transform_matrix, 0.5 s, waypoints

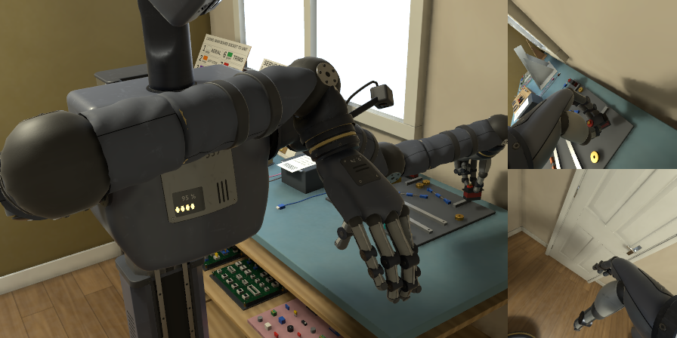R 435 73 1168, 0 0 -100, 100 0 0, 96, tips 15 -12 123, 21 106 124, 4 106 125, -13 107 122, -28 104 102. L -8 851 880, 0 1 -100, 93 -38 -1, 16, tips 15 -31 124, 24 -61 126, 7 -61 125, -10 -42 56, -22 -42 51. Base. Camera 857 -337 1544, -79 47 -40, 53 85 -5
right matrix: 0.001 1.000 -0.001 0.435 1.000 -0.001 -0.001 0.073 -0.001 -0.001 -1.000 1.168; gripper: 0.096; thumb: 0.015 -0.012 0.123; index: 0.021 0.106 0.124; middle: 0.004 0.106 0.125; ring: -0.013 0.107 0.122; little: -0.028 0.104 0.102
left matrix: 0.376 0.927 -0.004 -0.008 0.927 -0.376 0.006 0.851 0.004 -0.006 -1.000 0.880; gripper: 0.016; thumb: 0.015 -0.031 0.124; index: 0.024 -0.061 0.126; middle: 0.007 -0.061 0.125; ring: -0.010 -0.042 0.056; little: -0.022 -0.042 0.051
base: 0.000 0.000 0.000

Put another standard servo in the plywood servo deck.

right matrix: 0.000 1.000 0.000 0.435 1.000 0.000 0.000 0.073 0.000 0.000 -1.000 1.168
left matrix: 0.631 0.776 -0.006 -0.043 0.776 -0.631 0.003 0.806 -0.001 -0.007 -1.000 0.937; gripper: 0.001; thumb: 0.015 -0.043 0.121; index: 0.022 -0.055 0.123; middle: 0.006 -0.056 0.123; ring: -0.010 -0.043 0.056; little: -0.021 -0.040 0.053
